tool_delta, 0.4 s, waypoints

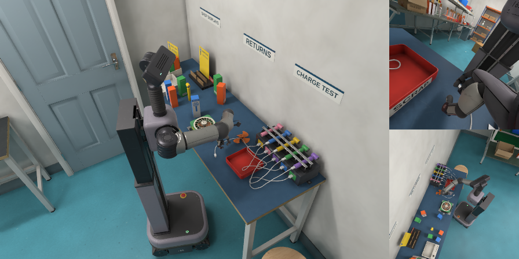R 84 1210 1109, 25 90 -35, -82 0 -58, 13, tips 14 21 90, 14 58 91, 6 36 62, -9 34 55. Base. Camera 1260, -6 69 73, 100 9 0

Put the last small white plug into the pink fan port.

R462546499476492554500t500500500i500500500m500500500r500500500 B500500500
